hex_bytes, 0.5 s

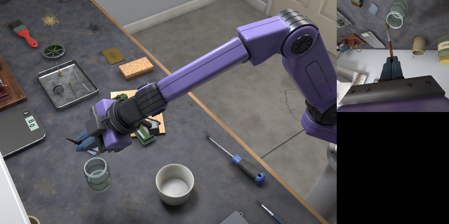R -183 569 419, -71 70 6, 29 37 -88, 5. Camera 1688, 0 74 67, 100 0 0

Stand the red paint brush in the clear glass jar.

7B58778B57F27F9892FFF
